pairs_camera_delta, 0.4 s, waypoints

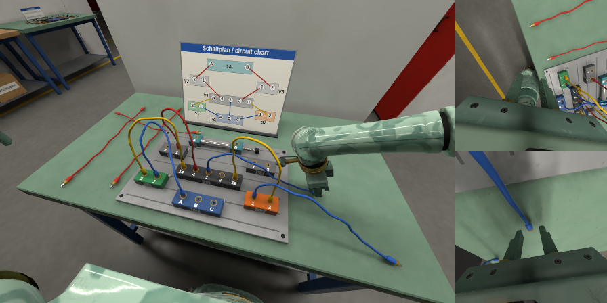R 285 117 523, 42 66 62, 15 -73 67, 34. L -465 -14 317, 1 67 74, 73 -51 46, 34. Base. Head 12 47. Camera 502, 0 -68 -74

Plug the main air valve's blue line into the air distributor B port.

R: position x=-1 y=+18 z=+20 rotation rx=+0.5 ry=-0.8 rz=+0.0 | L: position x=+0 y=+0 z=+0 | base forward=+0 left=+0 turn_left=+0.0 | head pan=-0.1 tilt=+0.0
